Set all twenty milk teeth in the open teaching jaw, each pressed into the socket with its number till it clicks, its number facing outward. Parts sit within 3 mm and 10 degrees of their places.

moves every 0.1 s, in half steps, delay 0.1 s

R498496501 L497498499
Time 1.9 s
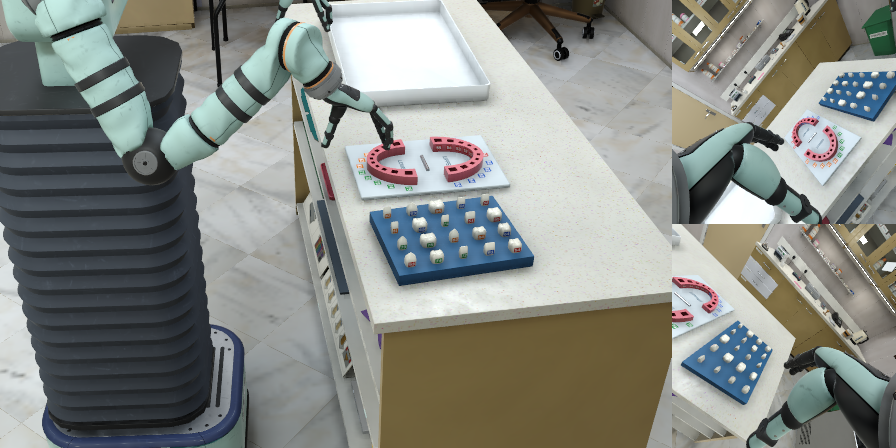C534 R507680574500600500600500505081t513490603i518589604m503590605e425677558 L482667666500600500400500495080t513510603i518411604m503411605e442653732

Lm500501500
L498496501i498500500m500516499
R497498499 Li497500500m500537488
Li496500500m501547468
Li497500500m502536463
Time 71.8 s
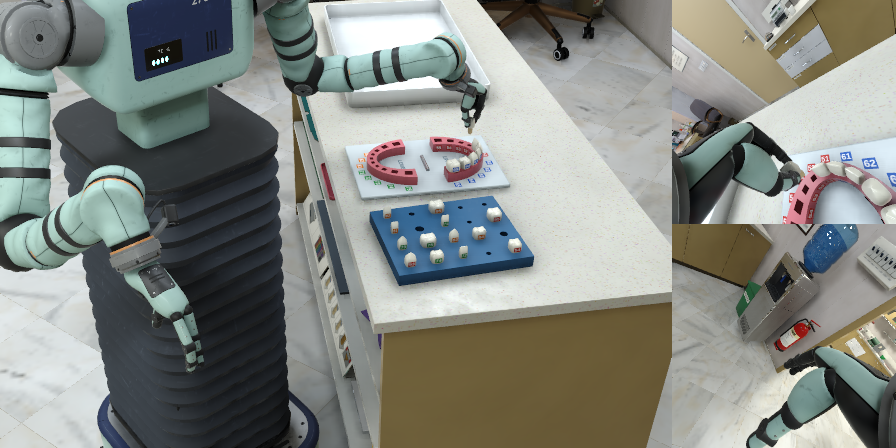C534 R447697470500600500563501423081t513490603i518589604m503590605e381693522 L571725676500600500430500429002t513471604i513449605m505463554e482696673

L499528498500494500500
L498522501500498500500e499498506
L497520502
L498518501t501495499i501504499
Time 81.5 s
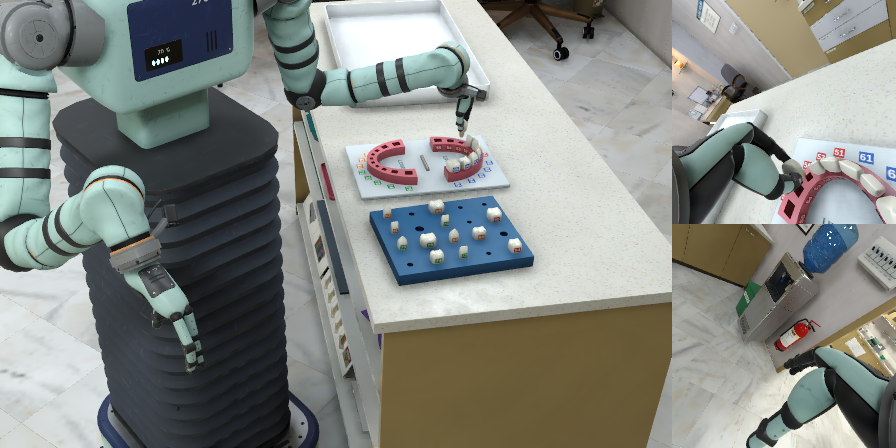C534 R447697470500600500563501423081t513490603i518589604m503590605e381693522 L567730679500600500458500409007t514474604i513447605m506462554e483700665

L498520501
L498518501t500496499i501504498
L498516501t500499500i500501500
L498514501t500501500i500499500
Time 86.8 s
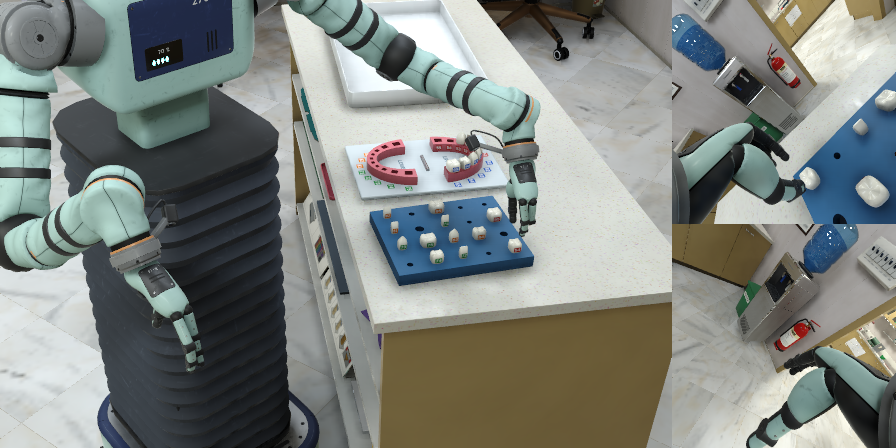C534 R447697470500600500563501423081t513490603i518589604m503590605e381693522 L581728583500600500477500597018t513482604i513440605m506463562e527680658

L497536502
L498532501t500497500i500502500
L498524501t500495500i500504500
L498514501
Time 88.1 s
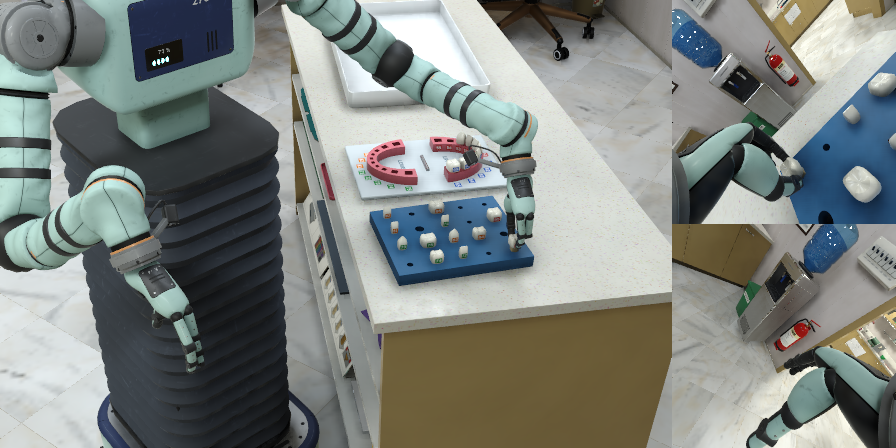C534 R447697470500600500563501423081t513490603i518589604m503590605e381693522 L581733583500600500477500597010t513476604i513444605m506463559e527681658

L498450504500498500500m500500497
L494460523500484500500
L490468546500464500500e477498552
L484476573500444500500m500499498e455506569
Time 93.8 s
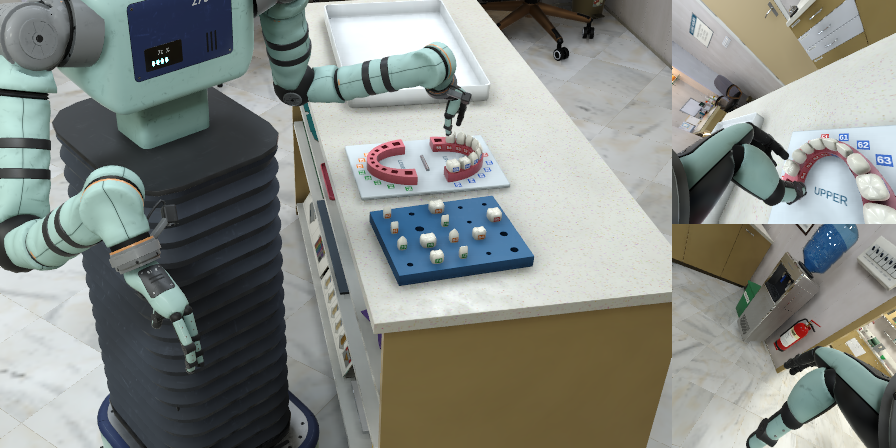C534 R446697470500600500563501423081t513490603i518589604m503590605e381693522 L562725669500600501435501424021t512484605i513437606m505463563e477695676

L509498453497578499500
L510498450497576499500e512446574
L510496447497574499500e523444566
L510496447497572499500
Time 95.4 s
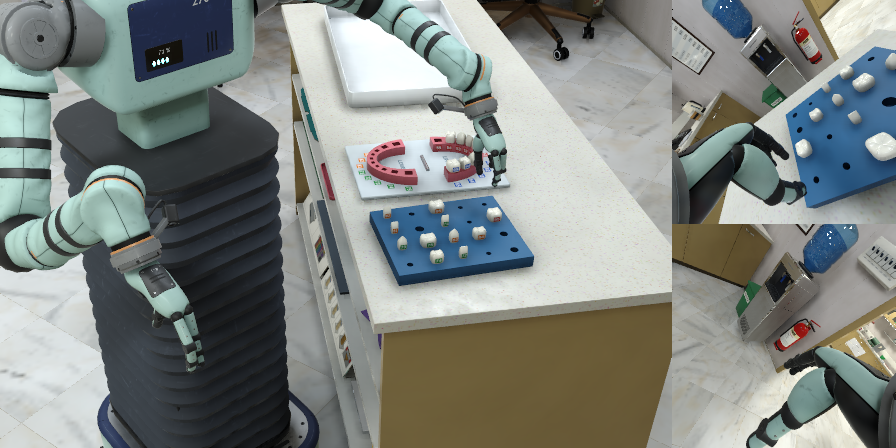C534 R447697470500600500563501423081t513490603i518589604m503590605e381693522 L573725617500600500458500591021t512484605i513437606m505463563e520662690

L509500456500530500500
L504506471498520501500
L502508484
L498508497500502500500
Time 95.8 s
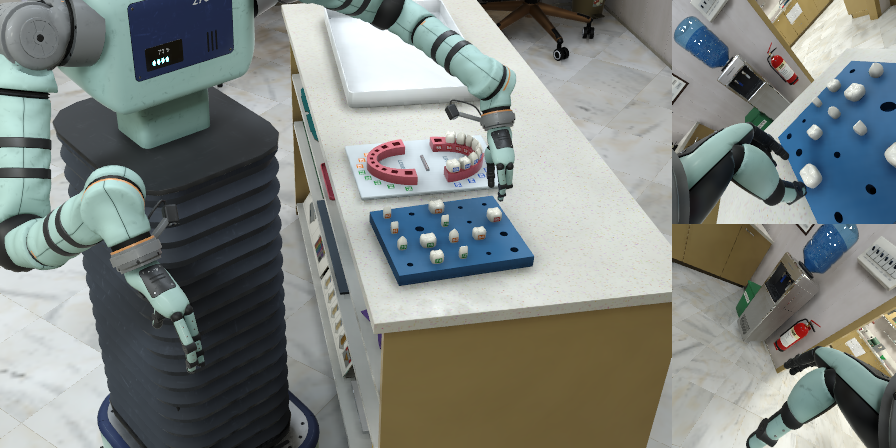C534 R447697470500600500563501423081t513490603i518589604m503590605e381693522 L575727608500600500477500597021t512484605i513437606m505463563e525665683

hold
hold
hold
L497516499
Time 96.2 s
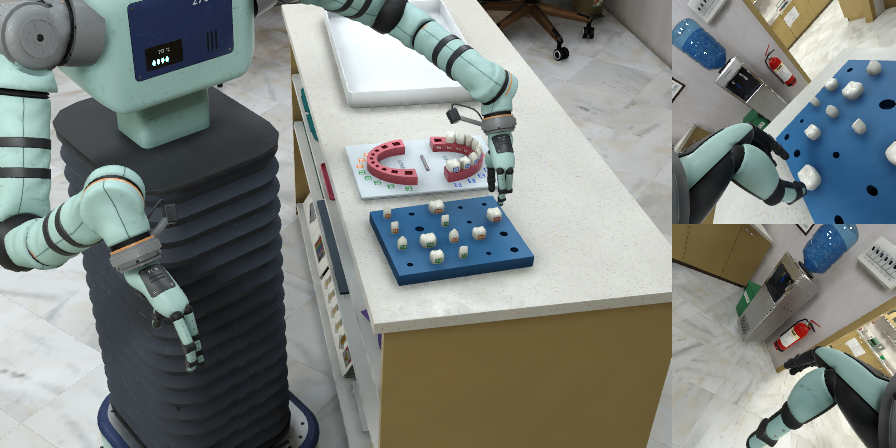C534 R447697470500600500563501423081t513490603i518589604m503590605e381693522 L575728608500600500478500597021t512484605i513437606m505463563e524666683

L497534499
L497536499
L497534499t501497500i500504500
L498524501t501495500i500507500
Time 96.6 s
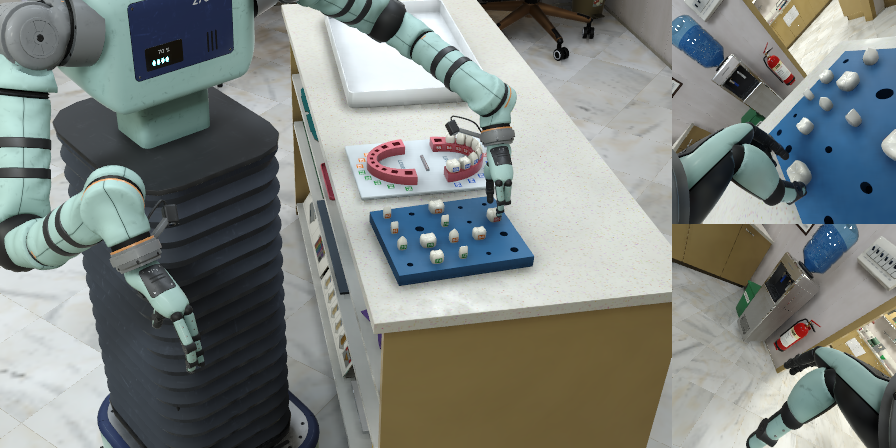C534 R447697470500600500563501423081t513490603i518589604m503590605e381693522 L575736608499600500478500597020t512484605i513438606m505463563e523671680

L498512501t500495500
L498504501t500495500i500507500
Lt499500500i500503499
Lt500496499i500506498m500500499
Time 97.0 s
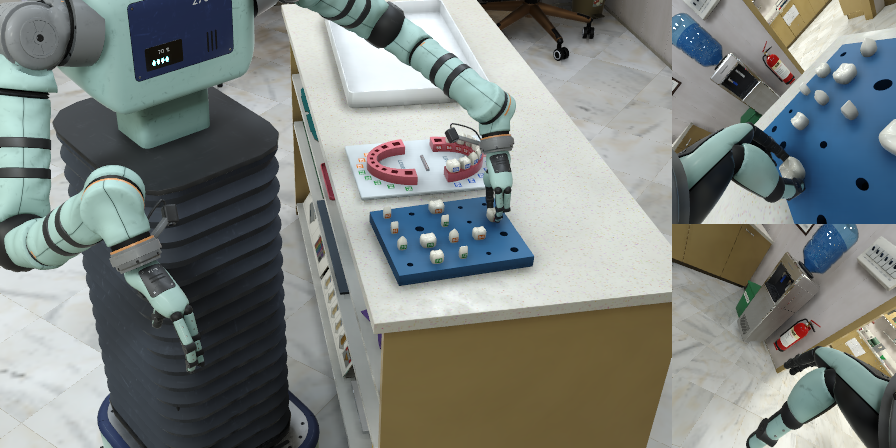C534 R447697470500600500563500423081t513490603i518589604m503590605e381693522 L575738608500600500478500597014t513480605i513443606m505463563e523672679

Lt501493498i501508497m500500497
L498490501i501507498
L498480501m500500497
L498468501i501507499m500500497
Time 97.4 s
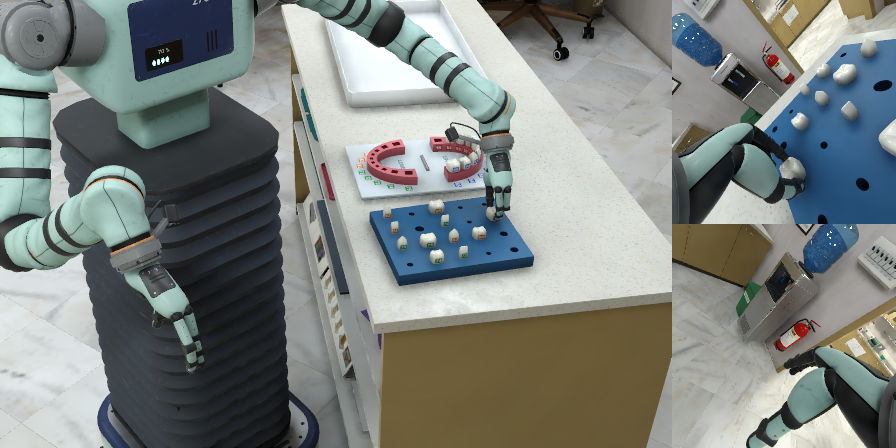C534 R447697470500600500563501423081t513490603i518589604m503590605e381693522 L575737608500600500478500597013t513480604i513444605m505463560e523671680

L497456499t500493499
L497448499
L497450502500498500500m500500497
L494460516500484500500
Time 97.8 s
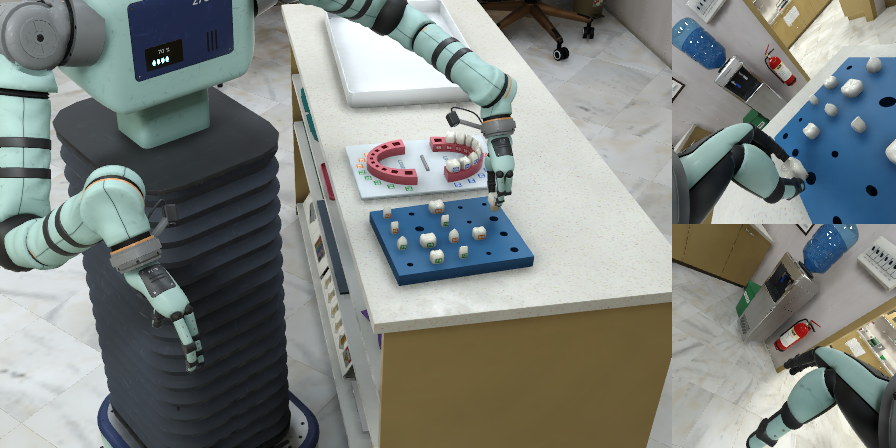C534 R447697470500600500563501423081t513490603i518589604m503590605e381693522 L575727608500600500477500597014t513480604i513445606m505463557e525665684

L490470531500464500500e478478539
L483480550500444500500e455486552
L479486562500430500500e438502551
L477492566500424500500e423528540
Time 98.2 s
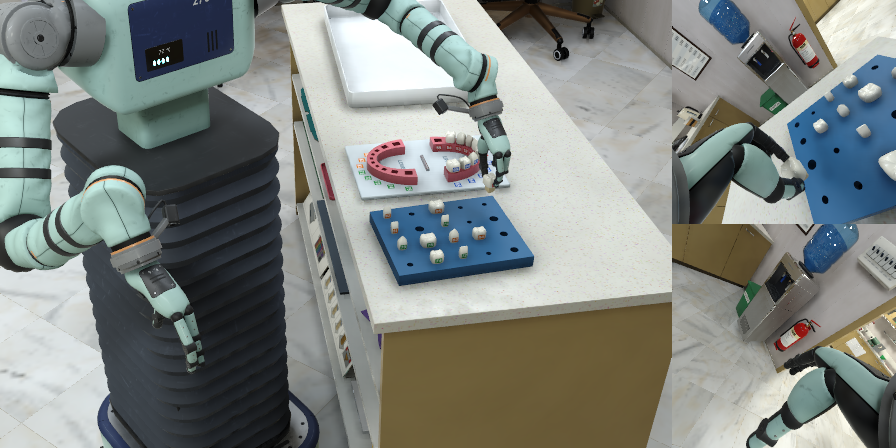C534 R447697470500600500563501423081t513490603i518589604m503590605e381693522 L572722618500600500441500581014t513480604i513445606m505463555e516662694

L479496569500422500500e413548525
L481498568499420498500e413556510
L481498568502420499500
L479498569503420501500
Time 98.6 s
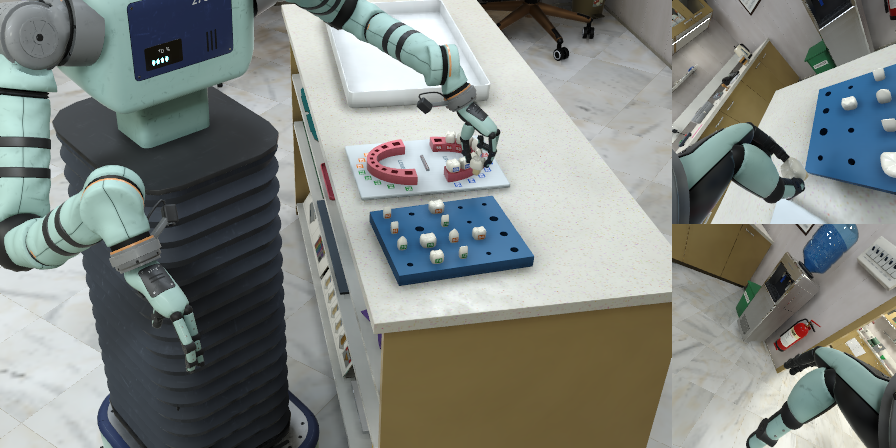C534 R447697470500600500563501423081t513490603i518589604m503590605e381693522 L568722634500600499406500533014t513480604i513445606m505463555e497672698

L479500569502420499500
L478500571502420499500
L477500569503420501500
L478500568503420501500
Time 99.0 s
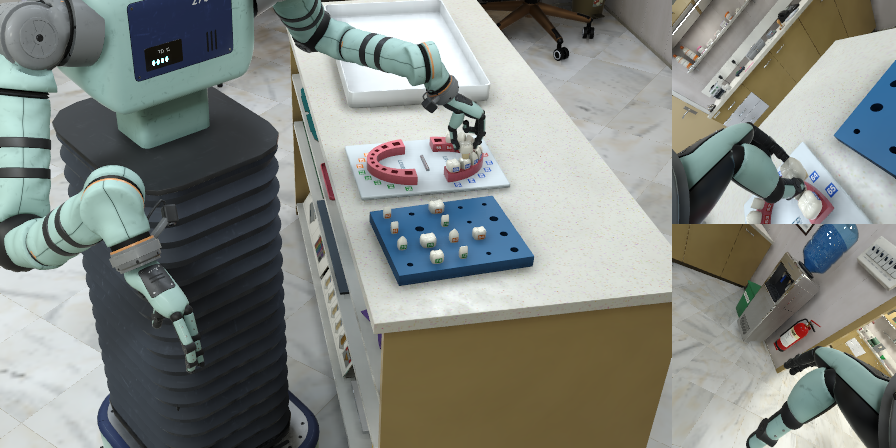C534 R447697470500600500563500423081t513490603i518589604m503590605e381693522 L564722649501600499404501473014t513480604i513444606m505463555e484683692

L479500565501420502500
L478500568502420503500
L478502568502420503500e487548424
L479502565503420501500
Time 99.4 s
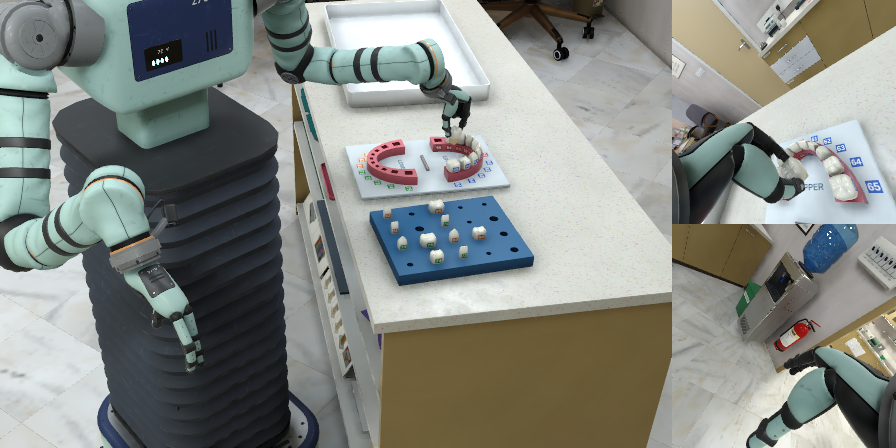C534 R447697470500600500563500423081t513490603i518589604m503590605e381693522 L560722665501600499437499422014t513480604i513444606m505463555e477694677

L480500564503422501500
L480500559502428503500
L481502551501438504500e528520435
L485506539502452503500
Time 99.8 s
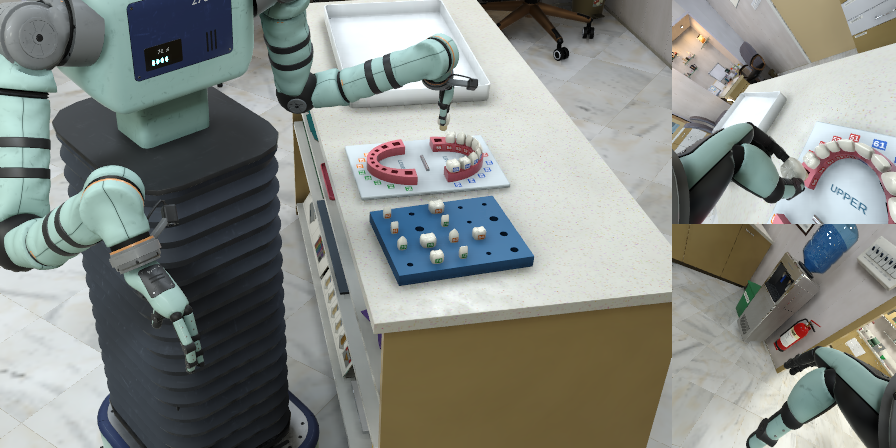C534 R447697470500600500563501423081t513490603i518589604m503590605e381693522 L556722678501600499487499401014t513480604i513444606m505463555e481701660

L491510526501468502500
L495512511501484502500
L497510502
hold
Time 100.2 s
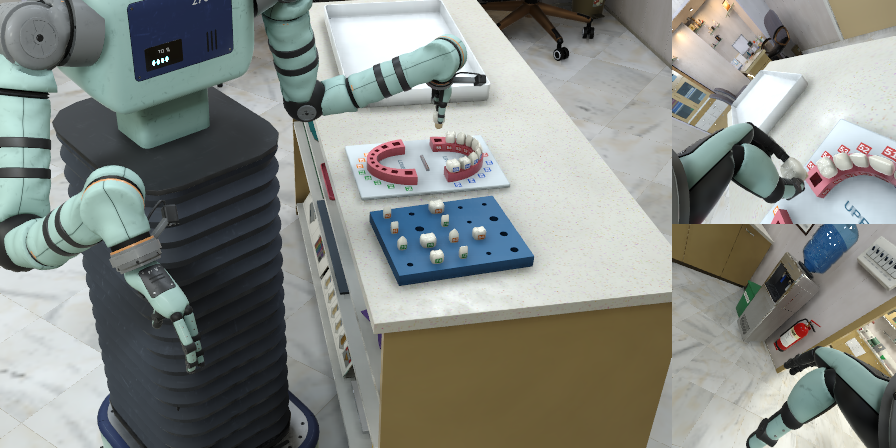C534 R447697470500600500563501423081t513490603i518589604m503590605e381693522 L555724682500600500503500400014t513480604i513444606m505463555e483702657

hold
hold
L498514501
L499530503498498501500
L498528504
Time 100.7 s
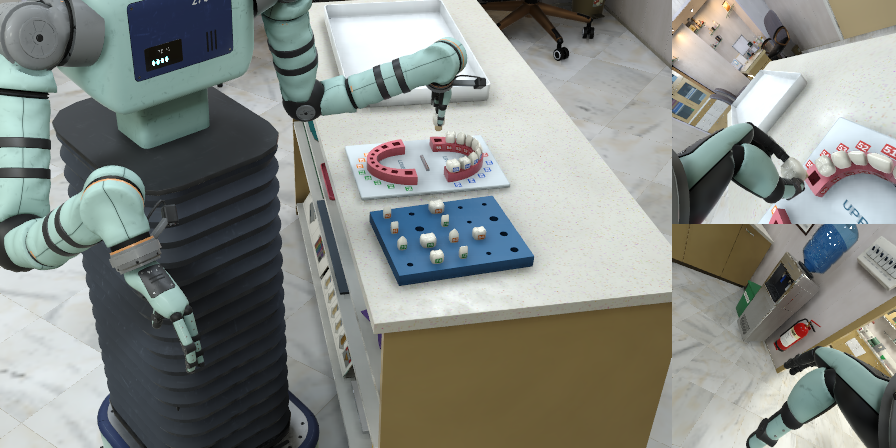C534 R447697470500600500563501423081t513490603i518589604m503590605e381693522 L555727682500600500503500400014t513480604i513444606m505463555e482702658

L497522502
L498520501
L498520501t501494499i500505499m500500499e496496515
L498516501t500498500i500502500m500500499
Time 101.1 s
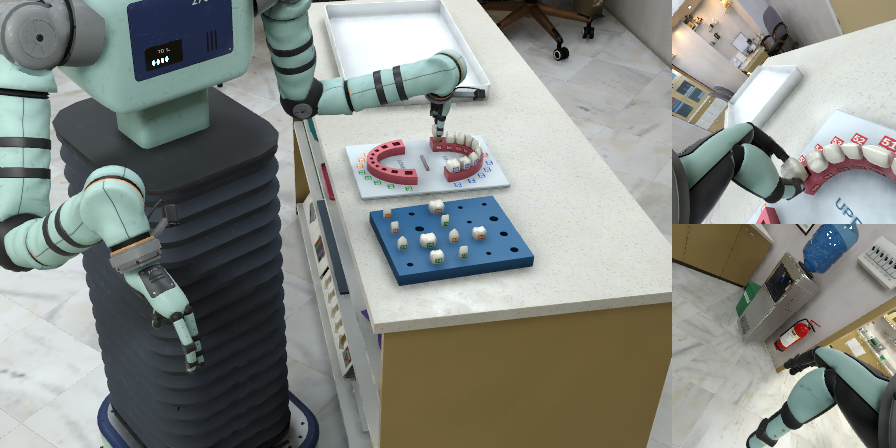C534 R447697470500600500563501423081t513490603i518589604m503590605e381693522 L555733682500600500504500400013t513480604i513444606m505463555e481701660

L500514500t500501500i500499500m500500501
L500506500t500502500m500500501
L497498499t500503500i501498500
L497480495t500503500i500498500
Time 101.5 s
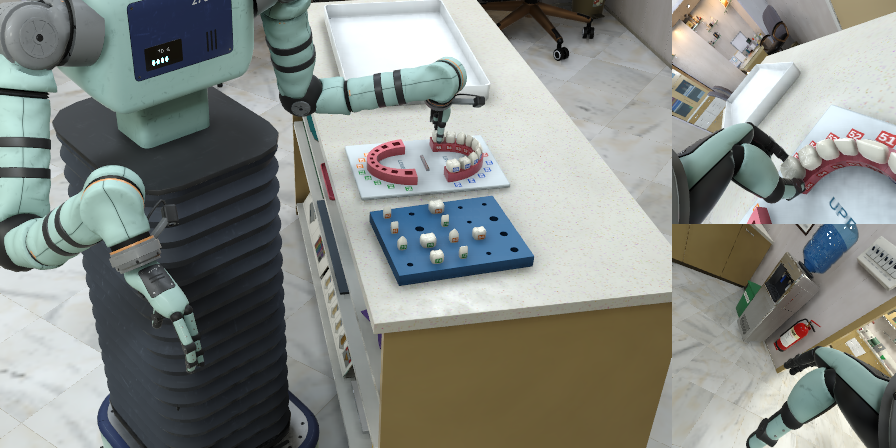C534 R447697470500600500563501423081t513490603i518589604m503590605e381693522 L555736682500600500503500400016t513481605i513442606m505463555e481701661

L498466489t500503500i500497500
L499470477t500501500
L500484468i500497500m500500502
L502500477t500499500m500500505
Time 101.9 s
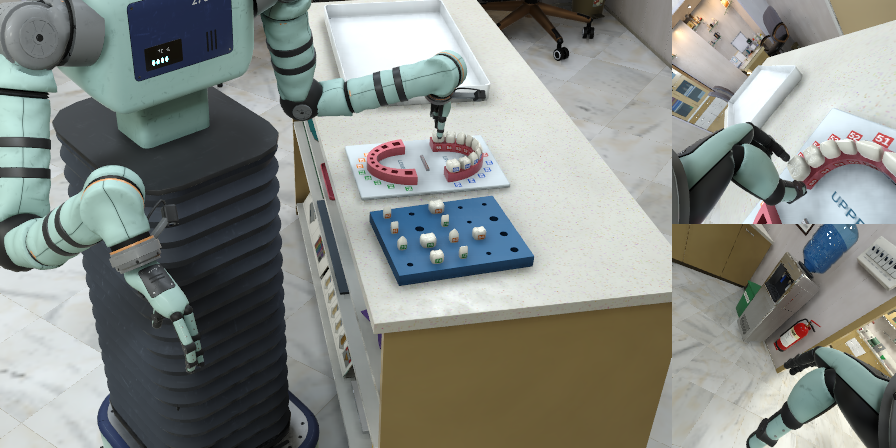C534 R447697470500600500563501423081t513490603i518589604m503590605e381693522 L555731678500600500503500400020t513484605i513439606m505463555e482702655

L499514491m500500505
L497518499i500500499m500500504
L498524501e496498515
L499524503
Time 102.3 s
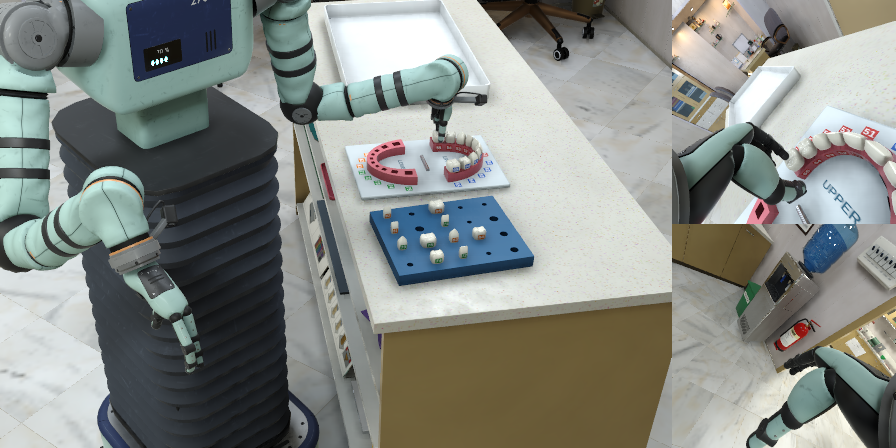C534 R446697470500600500563500423081t513490603i518589604m503590605e381693522 L555732676501600501503501400020t513483605i513437605m505463561e482702656

Li500502501m500500501
hold
hold
L500494500i499501501
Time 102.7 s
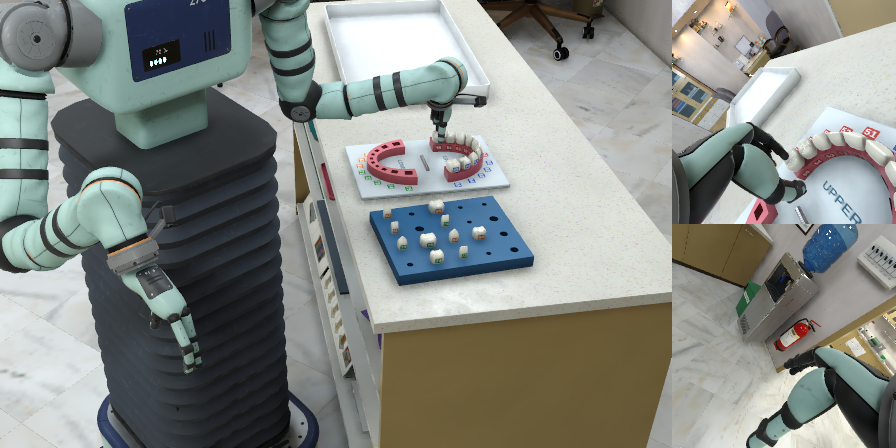C534 R446697470500600501563500423081t513490603i518589604m503590605e381693522 L555732677501600502503502400020t513483605i513438605m505463562e482702656

L500470500
L501460502
L498464501
L496478501
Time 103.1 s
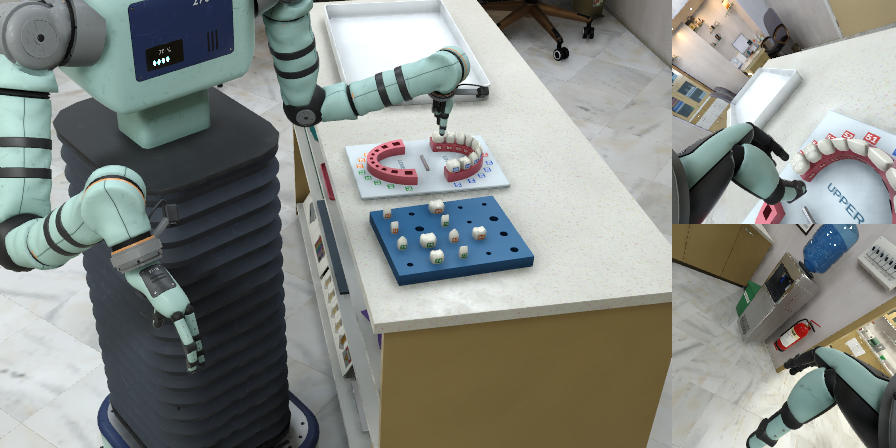C534 R447697470499600500563501423081t513490603i518589604m503590605e381693522 L555726676500600500503500400019t513483605i512439606m505463562e484703652

Lm500500501
hold
hold
hold
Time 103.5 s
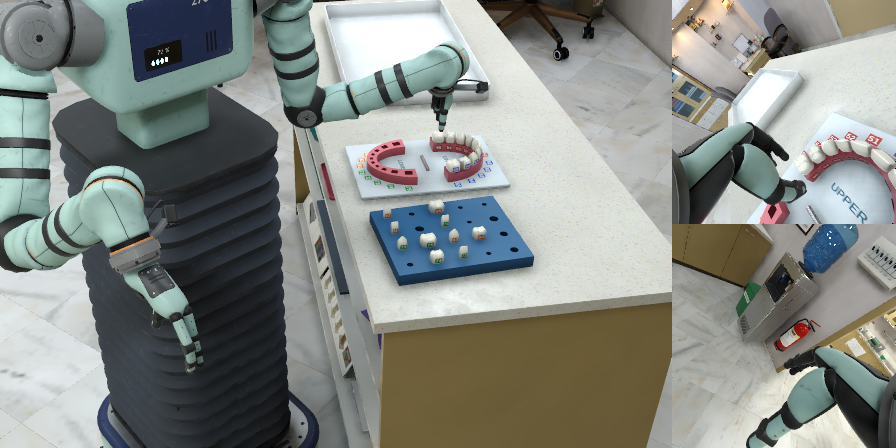C534 R447697470500600500563501423081t513490603i518589604m503590605e381693522 L555725676500600500503500400019t513483605i512439606m505463562e484703652

hold
hold
L499496503
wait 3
B498499504
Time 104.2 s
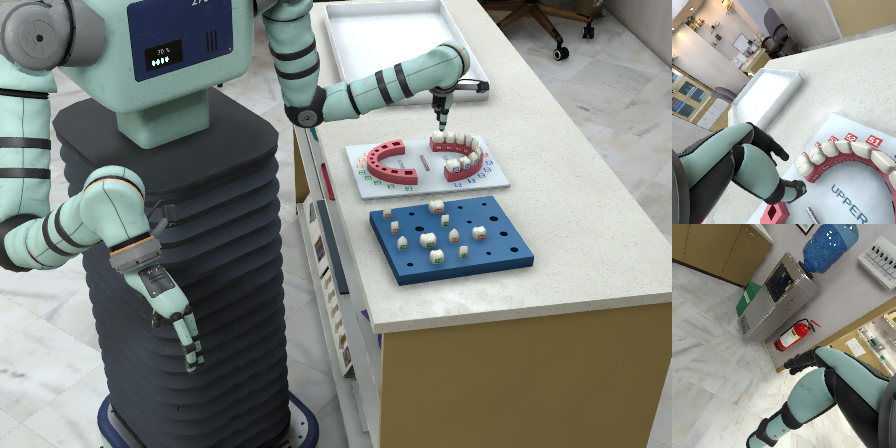C534 R447697470500600500563501423081t513490603i518589604m503590605e381693522 L555725677500600500503500400019t513483605i512439606m505463562e484703652

B491497518
B483494535
B477491549
B474490557
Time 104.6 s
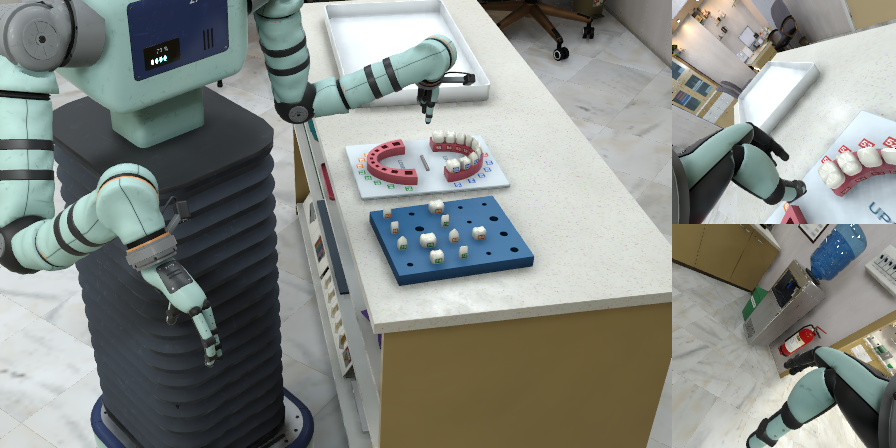C534 R454697476499600500571501429081t513490603i518589604m503590605e383693522 L542725692499600500513500401019t513483605i512439606m505463562e473703661

B473490557
B476491549
B483493535
B492497518
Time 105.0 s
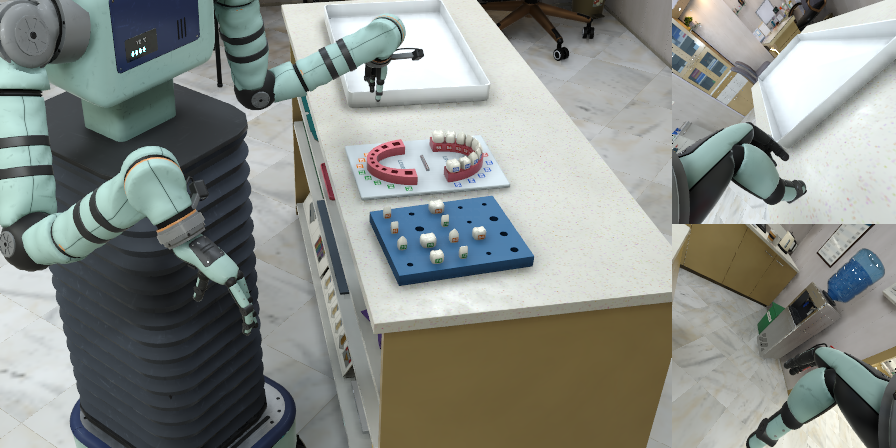C534 R462696488500600500580500440081t513490603i518589604m503590605e386693521 L517725714500600499528499404019t513483605i512439606m505463562e455703673

hold
hold
hold
hold
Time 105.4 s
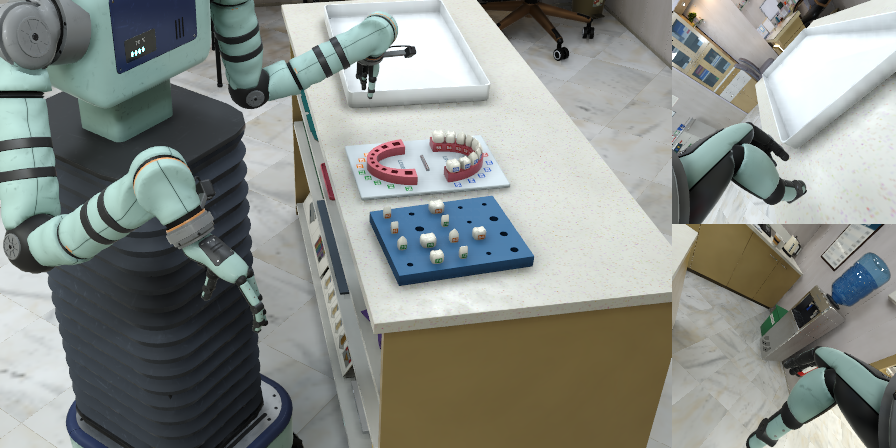C534 R464697488499600500581501441081t513490603i518589604m503590605e387693521 L517725715500600500528500404019t513483605i512439606m505463562e454703673

hold
hold
hold
hold
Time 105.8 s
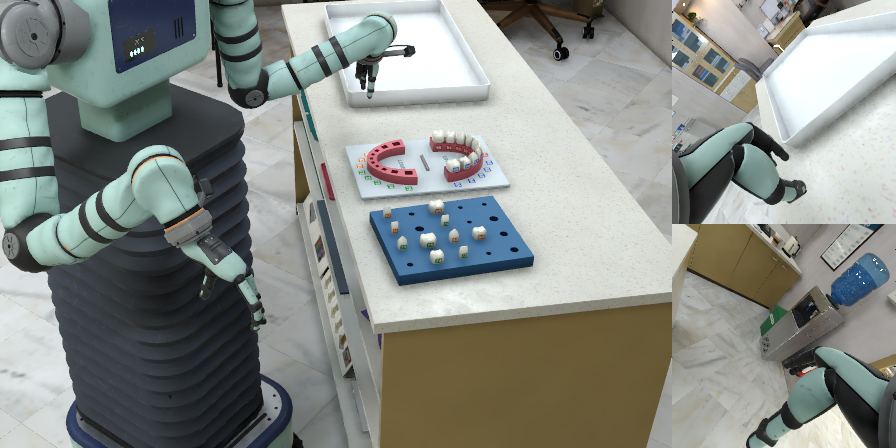C534 R463697488500600500581500441081t513490603i518589604m503590605e387693521 L516725715500600500528500404019t513483605i512439606m505463562e454703673

hold
L505496482500516500500
L510494462500536500500
L516492441500556500500
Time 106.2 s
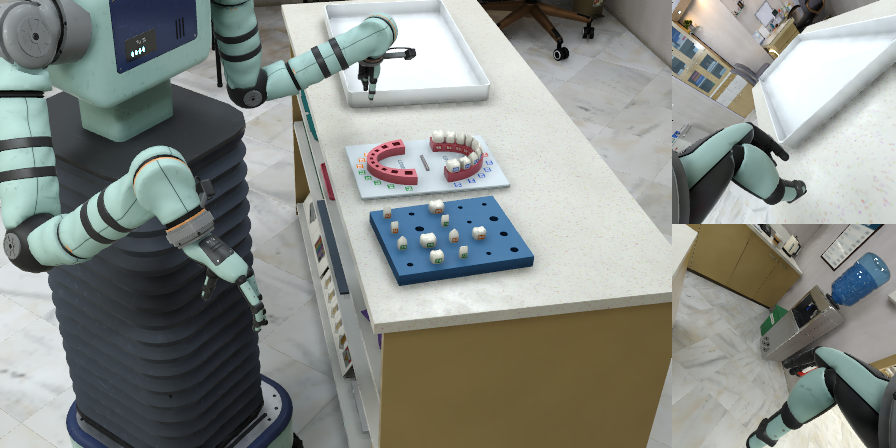C534 R463697488499600500581501441081t513490603i518589604m503590605e387693521 L518725711500600500516500401019t513483605i512439606m505463562e451703674

L522492425499570498500e454486553
L524494418499578498500e460478570
L525496416497578499500e474474573
L525496416497578499500
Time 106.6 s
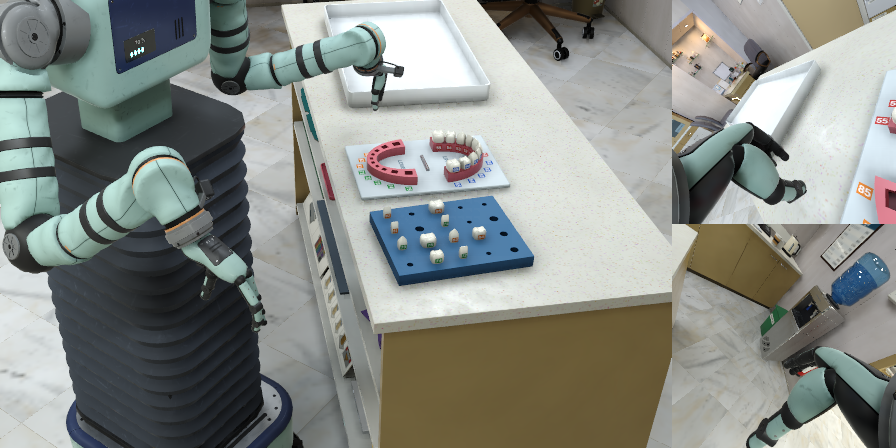C534 R463697488500600500581501441081t513490603i518589604m503590605e387693521 L523724693500600501460501408019t513483605i512439606m505463562e443699687

L525496416497580499500
L525496416496580501500e519460571
L525496416496580501500e533456570
L524496418497578499500e544456562
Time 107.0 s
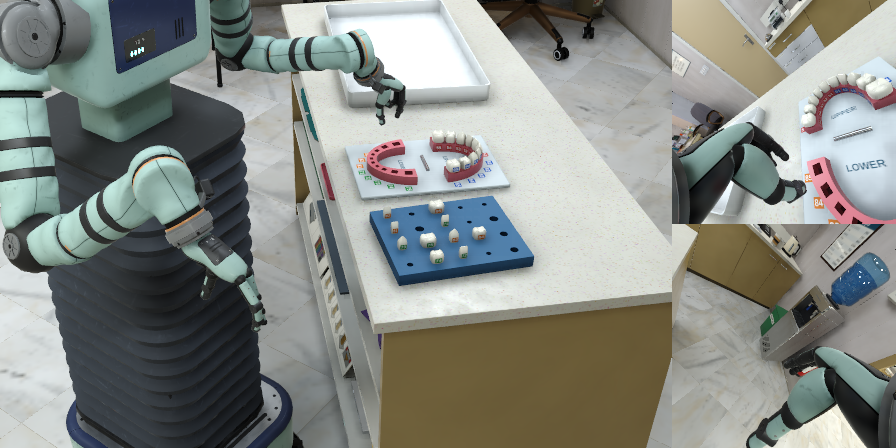C534 R463697488500600500581500441081t513490603i518589604m503590605e387693521 L529724674500600501415500447019t513483605i512439606m505463562e447691702

L525496416497578499500e555456552
L525496416497580499500
L525496416497580499500
L526496417497580502500
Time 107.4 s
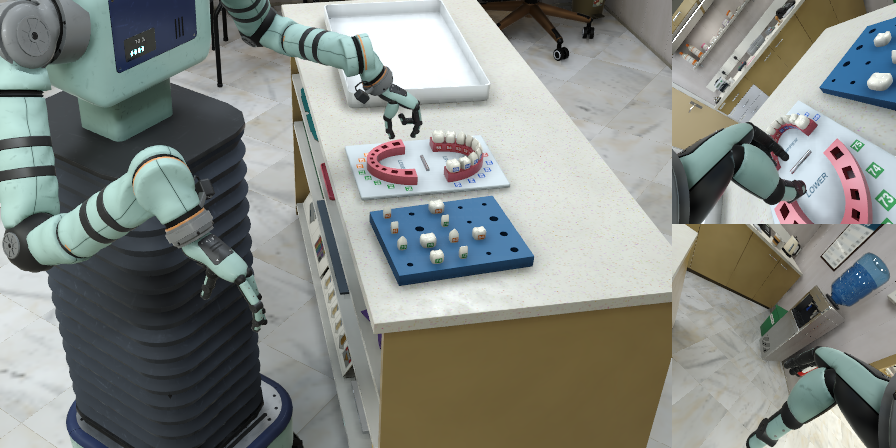C534 R463697488500600500581501441081t513490603i518589604m503590605e387693521 L535724655500600501400500504019t513483605i512439606m505463562e461682711

L526496417497580502500
L526496417497578499500
L528496416497578499500
L527496414496580501500
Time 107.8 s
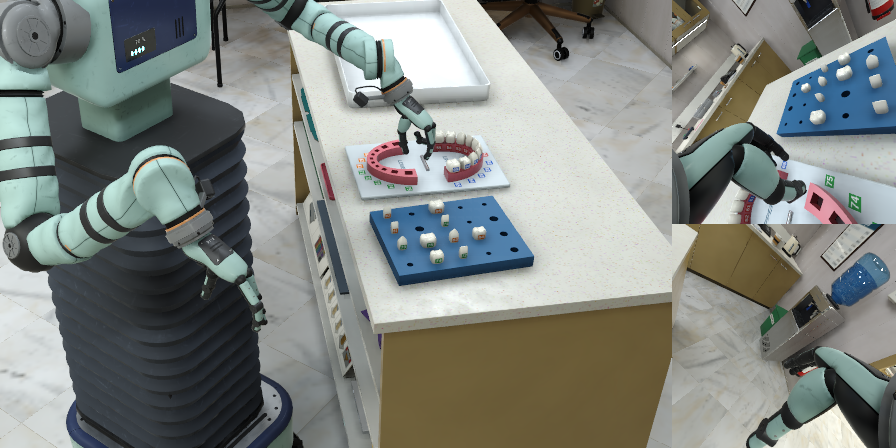C534 R463697488499600500581501441081t513490603i518589604m503590605e387693521 L541724637500600502420499560019t513483605i512439606m505463562e481673711

L526496417496578501500e590468461
L523496424497572499500e577480450
L522496432497564499500e564490445
L516500448497548499500
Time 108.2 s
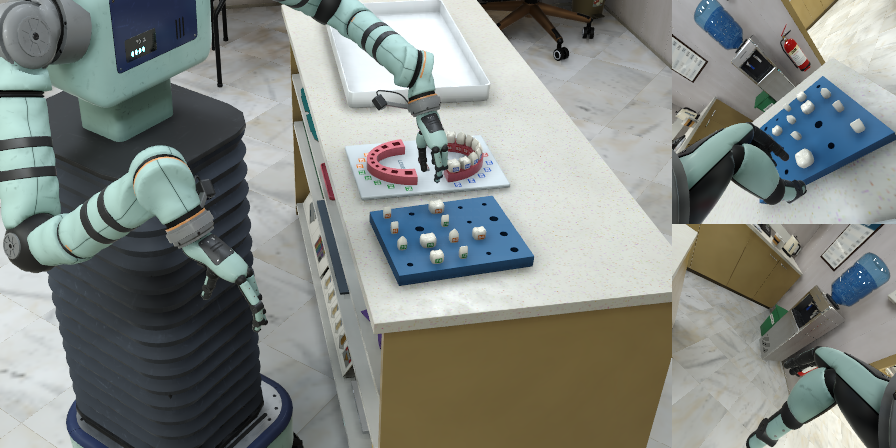C534 R464697488499600500581501441081t513490603i518589604m503590605e387693521 L546725620500600501463499593019t513483605i512439606m505463562e498668701

L510506464497532499500
L505508482500516500500
L499508496500506500500
L498504501
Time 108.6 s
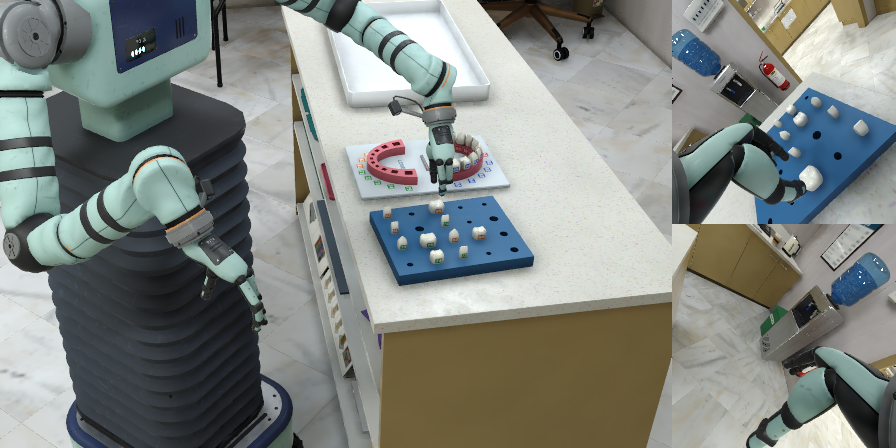C534 R463697488499600500581501441081t513490603i518589604m503590605e387693521 L548727615500600500478500598019t513483605i512439606m505463562e501670695

hold
hold
L497516499
L496534501
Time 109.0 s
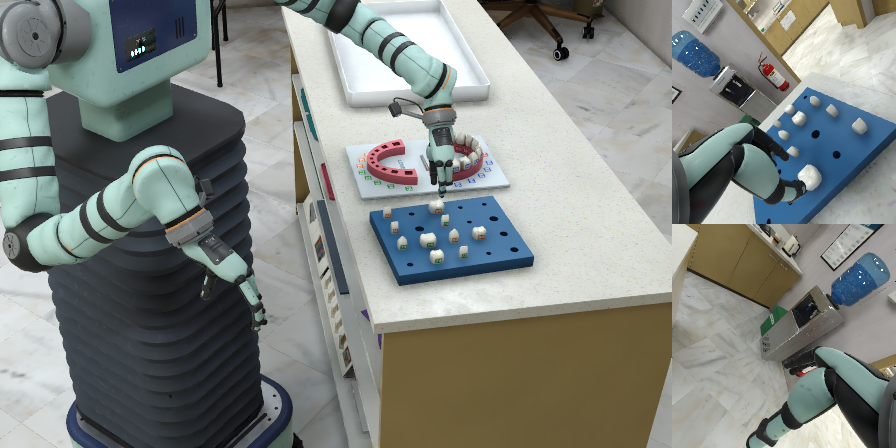C534 R463697488500600500581501441081t513490603i518589604m503590605e387693521 L548730615500600500478500598019t513483605i512439606m505463562e501671694

L496538501
L498534501t500497500i501504500
L498524501t500495500i501506500
L497512499t500495500i500506500
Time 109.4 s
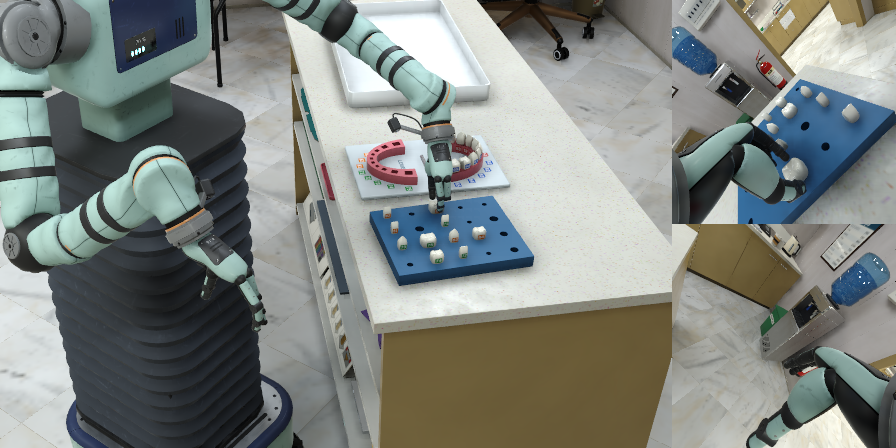C534 R463697488500600500581501441081t513490603i518589604m503590605e387693521 L548737615500600500478500598016t513481605i513442606m505463562e499675692

L497504499t500495500i500506500
Lt500499500i500502500
Lt500495499i501505498m500500499
Lt500493498i501508497m500500497
L498490501
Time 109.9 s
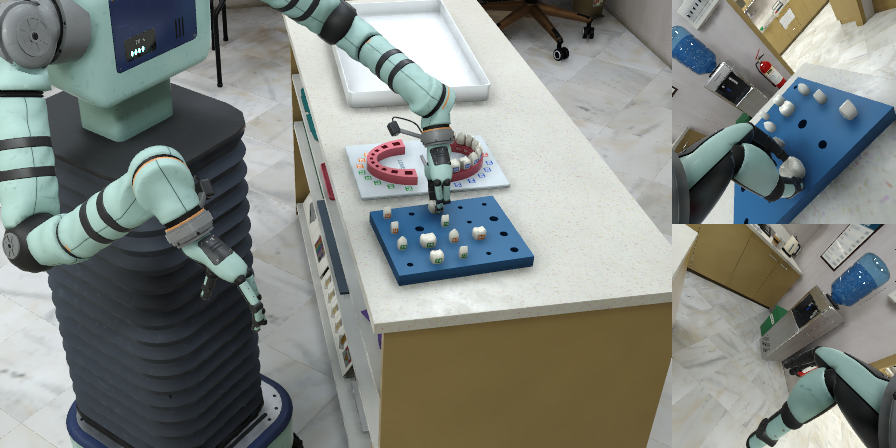C534 R463697488500600500581501441081t513490603i518589604m503590605e387693521 L548738615500600500478500598012t513479605i513445605m505463561e499675691

L498480501t501492498i501508498m500500497
L497468499m500500497
L497456499
L498450501
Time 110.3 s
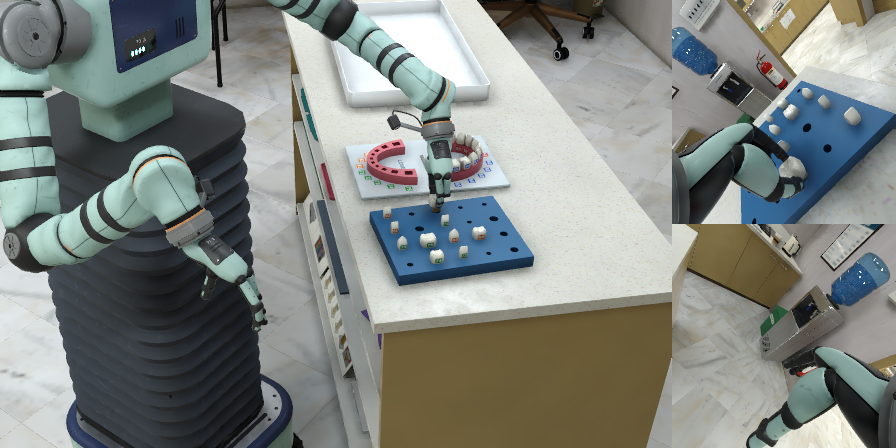C534 R463697488500600500581501441081t513490603i518589604m503590605e387693521 L548732615500600500478500597012t513478604i513445605m506463558e500672694

L498450501500502500500m500500497
L496460512500518500500
L492472527500536500500
L487480542498556501500
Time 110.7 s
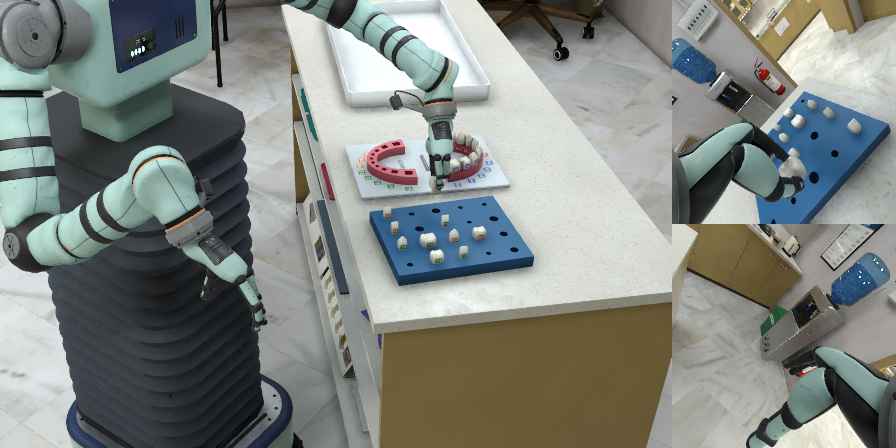C534 R463697488500600500581501441081t513490603i518589604m503590605e387693521 L547724618501600500491500600012t513478604i513445605m506463555e502666697

L485486553499574503500e510488500
L483490557501580502500e513492491
L483496557500582500500
L483496557500582500500
